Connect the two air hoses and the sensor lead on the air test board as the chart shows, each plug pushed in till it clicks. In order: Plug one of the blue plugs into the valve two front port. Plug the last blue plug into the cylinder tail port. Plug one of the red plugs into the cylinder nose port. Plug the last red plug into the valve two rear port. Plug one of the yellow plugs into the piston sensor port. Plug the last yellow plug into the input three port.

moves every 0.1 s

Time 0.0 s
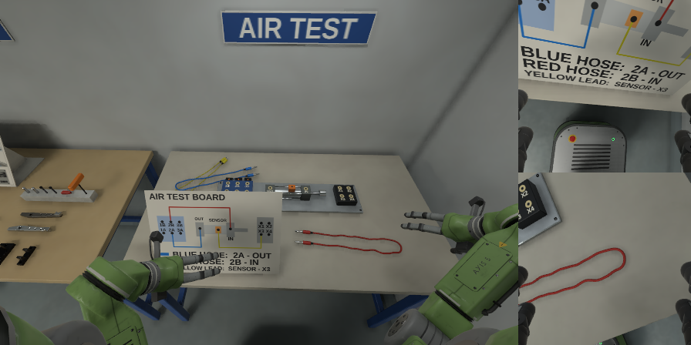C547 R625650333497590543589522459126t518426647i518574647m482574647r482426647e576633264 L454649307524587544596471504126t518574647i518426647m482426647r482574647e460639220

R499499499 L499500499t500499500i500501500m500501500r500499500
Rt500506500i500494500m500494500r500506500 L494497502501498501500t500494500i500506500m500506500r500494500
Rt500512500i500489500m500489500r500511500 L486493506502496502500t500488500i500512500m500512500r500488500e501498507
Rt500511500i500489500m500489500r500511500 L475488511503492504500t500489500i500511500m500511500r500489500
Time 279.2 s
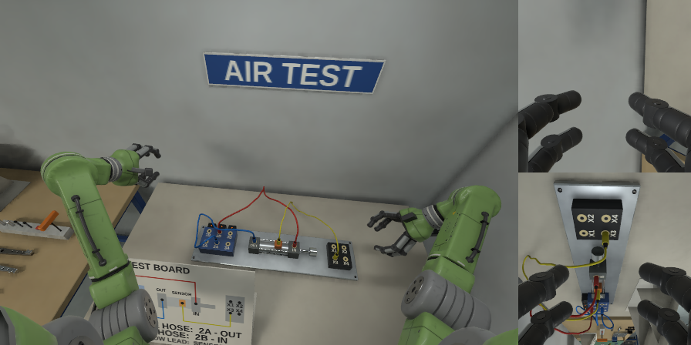C547 R592663336441580504494500400059t518462647i518537647m482538646r482462646e579611275 L417621373515564575487577437040t518528646i518472646m482472647r482528647e437626271

done
